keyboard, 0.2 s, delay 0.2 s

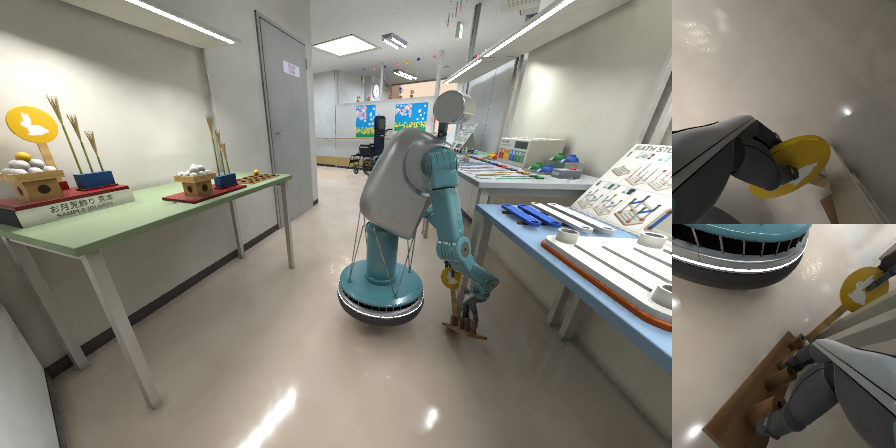R 595 817 860, -9 87 -48, 5 49 87, 78, tips 15 4 125, 21 97 127, 4 96 126. L 676 818 1231, -10 68 -73, 1 -73 -68, 4, tips 16 -38 124, 22 -56 125, 4 -57 125. Base. Camera 1036, -1 37 93, 100 1 0

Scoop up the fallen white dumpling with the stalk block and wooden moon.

R> f1 w4 x15 L> r3 s1 x4
